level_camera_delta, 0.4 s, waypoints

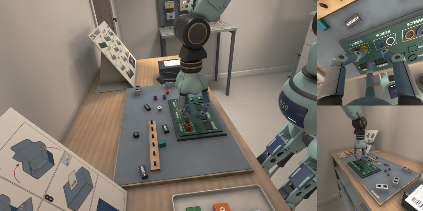R 70 358 518, -1 100 0, 71 0 70, 26, tips 0 -21 146, 18 10 146, -18 10 146. Base. Camera 417, -5 52 85, 100 9 0

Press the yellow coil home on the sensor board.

R499517500500500500501t500499501i500500500m500500500 B500500500
